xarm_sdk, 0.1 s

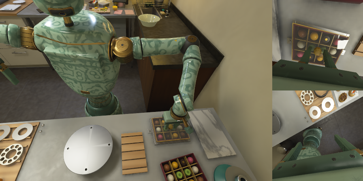R 343 -200 284, 0 1 -100, 0 -100 -1, 110. L 299 531 44, 1 0 -100, 27 -96 0, 40. Base. Camera 624 374 659, -66 -7 -75, -16 99 4
right.set_servo_cartesian([343.1, -200.2, 284.3, -179.7, 0.1, 0.1])
right.set_gripper_position(850)
left.set_servo_cartesian([299.0, 531.4, 43.9, 179.9, -0.3, 15.6])
left.set_gripper_position(307)
base.move(0.0, 0.0, 0.0)

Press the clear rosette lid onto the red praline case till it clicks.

right.set_servo_cartesian([343.0, -200.4, 284.3, -179.6, 0.1, 0.1])
left.set_servo_cartesian([299.5, 531.5, 54.2, 179.9, -0.3, 15.6])
base.move(0.2, -0.1, 0.0)
